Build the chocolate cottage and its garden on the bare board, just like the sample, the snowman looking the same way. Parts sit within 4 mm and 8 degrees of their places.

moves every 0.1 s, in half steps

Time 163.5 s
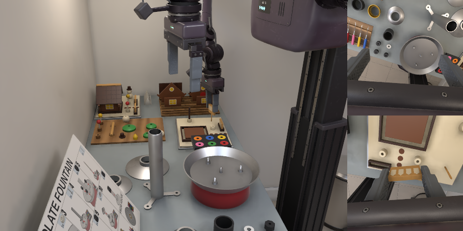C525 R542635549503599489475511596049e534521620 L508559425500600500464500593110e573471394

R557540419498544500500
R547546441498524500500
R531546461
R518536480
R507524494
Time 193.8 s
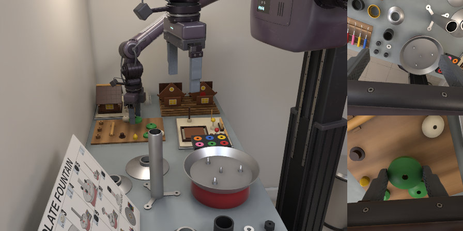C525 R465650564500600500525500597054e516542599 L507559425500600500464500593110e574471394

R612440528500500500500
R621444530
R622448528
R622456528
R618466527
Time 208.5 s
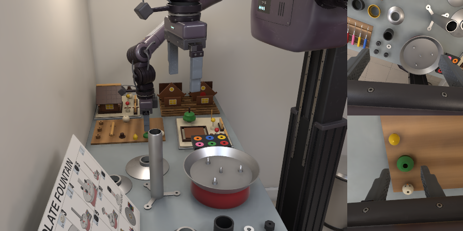C525 R475650546500600500490500599048e516546597 L508559425500600500464500593110e574471394

R502532500
R502534500
R504530499
R502522500500500502479
hold
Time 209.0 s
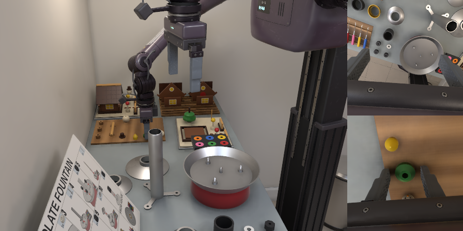C525 R475659546500600500490500599048e516549594 L507559425500600500464500593110e574471394

R502500500
hold
hold
hold
R502496500
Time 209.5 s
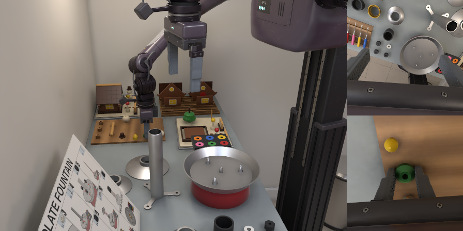C525 R475660546500600500490500599030e516550594 L508559425500600500464500593110e574471394

R502486500500500500496
R507472503
R523458514
R543448528e516460546
R564442544e527444562
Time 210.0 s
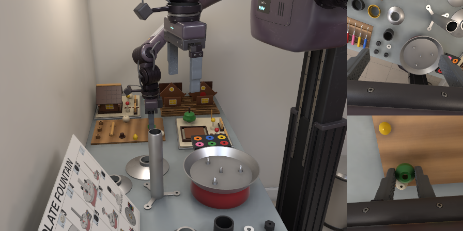C525 R481650550499600500490500599030e519544601 L507559425500600500464500593110e574471394

R581438555
R590442561
R591446563
R588456561
R583466556
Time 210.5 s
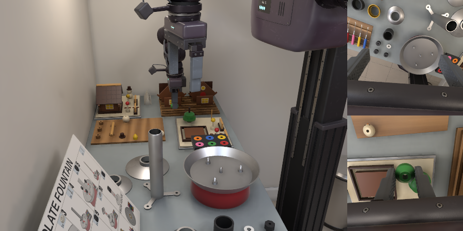C525 R505636568499600500490500600030e532522619 L508559425500600500464500593110e574471394

R571480547
R557492537
R535504523
R519512510
R507510505
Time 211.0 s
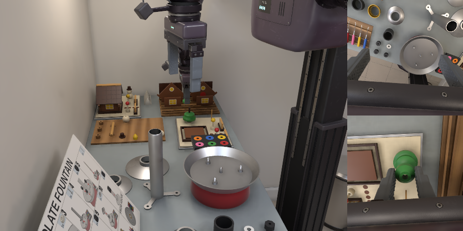C525 R515636575500600500490500600030e537511623 L508559425500600500464500593110e573471394

hold
hold
hold
R510508500
R516518501
R516520501
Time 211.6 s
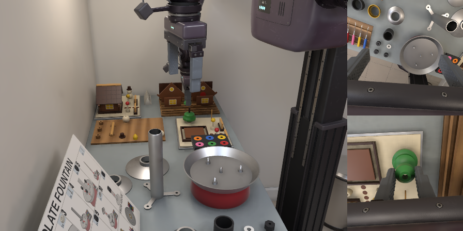C525 R517638576500600500490500600030e537512623 L508559425500600500464500593110e573471394

R514518499500500502500
R510514498
R504508499
R502506500
R502506500
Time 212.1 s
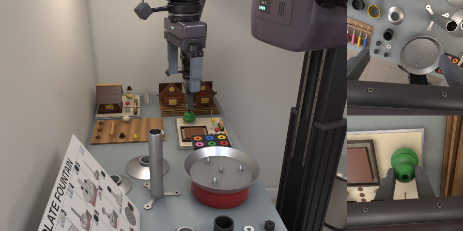C525 R518642576499600500490500600030e536515622 L508559425500600500464500593110e573471394

R502504500
hold
hold
hold
R504510499
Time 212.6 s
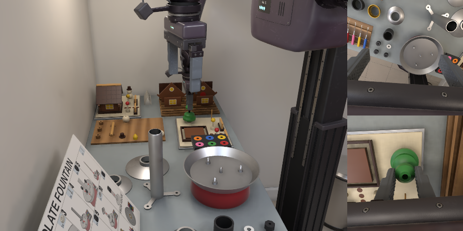C525 R518643576499600500490500600030e536515622 L508559425500600500464500593110e573471394

R504522499
R502522500
R500516498
hold
hold
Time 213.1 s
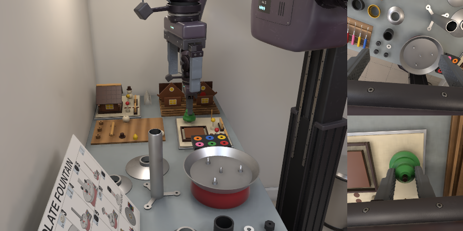C525 R518648576499600500490500600030e535519621 L508559425500600500464500593110e573471394

R504500499500500500513
hold
hold
hold
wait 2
R502496500
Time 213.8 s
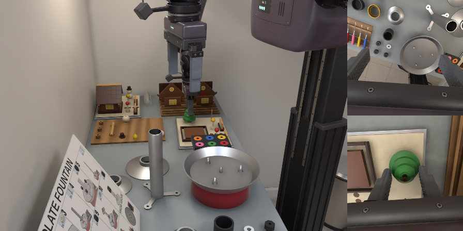C525 R519648576499600500490500599043e535519621 L507559425500600500464500593110e573471394

R502482500
R500468498
R495462495
R483460487500500500491
R457468472
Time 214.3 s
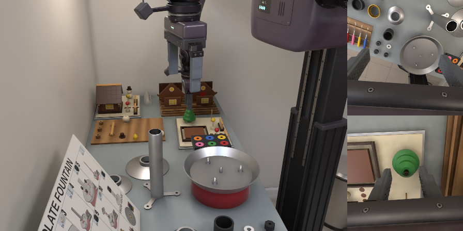C525 R517640575499600500490500600043e536515622 L508559425500600500464500593110e573471394

R427480452
R406492440
R394500434
R392506431e439580441
R392510431500500500500e434570430
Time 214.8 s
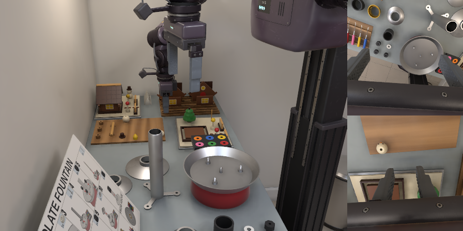C525 R491639558500600500490500600034e526532613 L507559425500600500464500593110e573471394

R396516432e435562422
R405522436
R422526449
R441528461
R465526479
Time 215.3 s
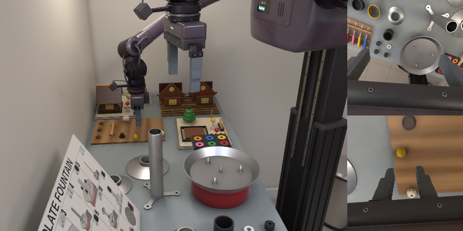C525 R467645543500600500490500599034e512545593 L507559425500600500464500593110e574471394

R484520491
R498510498
R502502500
R502498500500500500500
hold
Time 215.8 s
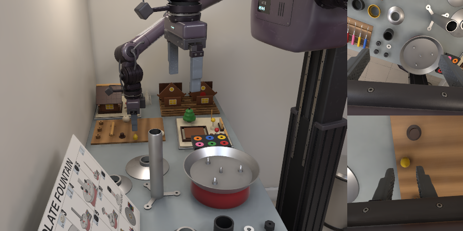C525 R464648541500600500490500599034e511547590 L508559425500600500464500593110e574471394

R502500500
R502514502
R502528502
R502536502
R502538500
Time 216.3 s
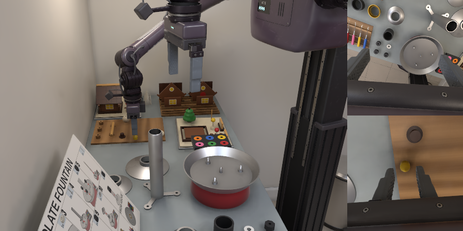C525 R464654541500600500490500599034e511549588 L508559425500600500464500593110e574471394

R502534500
R504524499500500500479
R504512499
hold
R502498500
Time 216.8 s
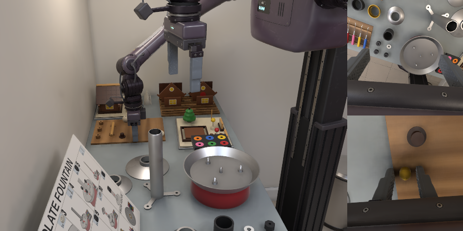C525 R464660541500600500490500599034e511551585 L507559425500600500464500593110e574471394

hold
hold
R502496500
R502486500500500500495
R507474503
